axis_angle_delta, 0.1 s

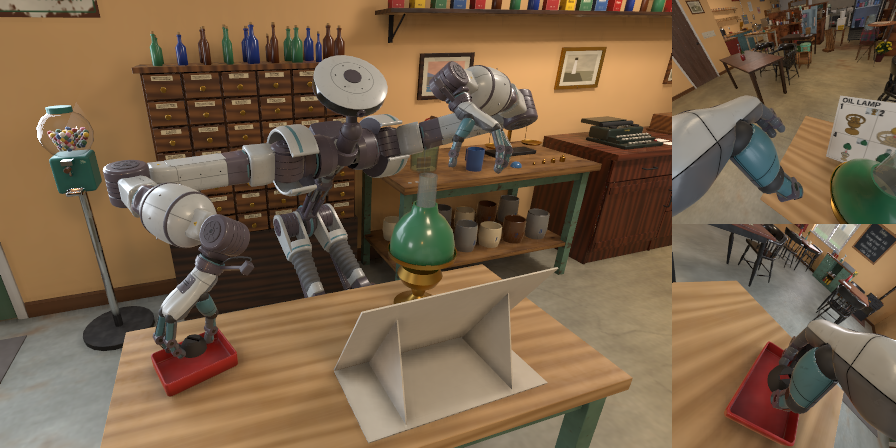R 541 -666 67, 0 0 -100, 12 -99 0, 45, tips 22 22 153, 30 88 154, 6 88 154. L 613 110 375, 20 -32 -93, -86 -51 -1, 97, tips 21 1 153, 30 -116 155, 6 -117 154. Camera 1325 -767 676, -78 48 -41, 52 85 -1

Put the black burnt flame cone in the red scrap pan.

right position: -0.1 0.0 -2.3; rotation: -0.31 0.89 0.33 0.1; gripper: 3.1; thumb: 0.1 1.6 -0.2; index: 0.0 -0.9 -0.2; middle: 0.0 -0.6 -0.2
left position: 0.0 0.0 0.0; thumb: 0.0 0.0 0.0; index: 0.0 0.0 0.0; middle: 0.0 0.0 0.0
